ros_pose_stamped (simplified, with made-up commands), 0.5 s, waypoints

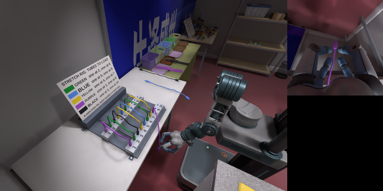R 416 277 698, 57 24 -78, 25 86 44, 33, tips 0 -26 158, 26 0 158, 0 26 157, -27 0 157. Base. Camera 326 731 1515, 37 -66 -66, -87 -49 1
pose: {position: {x: 0.4163, y: 0.2771, z: 0.6978}, orientation: {x: 0.186, y: 0.926, z: 0.182, w: 0.273}}
gripper: {position: 0.0333}
thumb: {thumb_x: 0.0000, thumb_y: -0.0262, thumb_z: 0.1576}
index: {index_x: 0.0263, index_y: 0.0000, index_z: 0.1575}
middle: {middle_x: 0.0000, middle_y: 0.0261, middle_z: 0.1573}
ring: {ring_x: -0.0268, ring_y: 0.0000, ring_z: 0.1574}
base: {forward: 0.0000, left: 0.0000, turn_left: 0.000}

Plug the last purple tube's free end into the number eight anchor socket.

pose: {position: {x: 0.4366, y: 0.2860, z: 0.6698}, orientation: {x: 0.186, y: 0.926, z: 0.183, w: 0.273}}
gripper: {position: 0.0334}
thumb: {thumb_x: 0.0000, thumb_y: -0.0258, thumb_z: 0.1576}
index: {index_x: 0.0259, index_y: 0.0000, index_z: 0.1574}
middle: {middle_x: 0.0000, middle_y: 0.0266, middle_z: 0.1575}
ring: {ring_x: -0.0271, ring_y: 0.0000, ring_z: 0.1574}
base: {forward: 0.0001, left: 0.0000, turn_left: 0.000}
